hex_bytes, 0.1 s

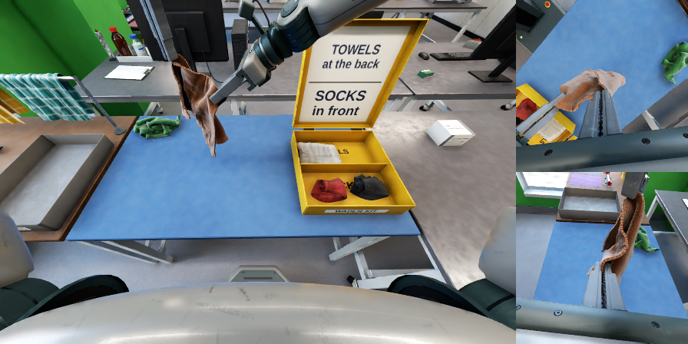R -116 271 447, -77 64 8, 12 2 99, 3. L -221 179 491, 0 100 0, -82 0 57, 3. Base. Head 0 54. Camera 651, 0 82 58, 100 0 0

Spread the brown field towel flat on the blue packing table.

7F682A7AD8347A37C7FDF800800800800800800FD5800800800800800
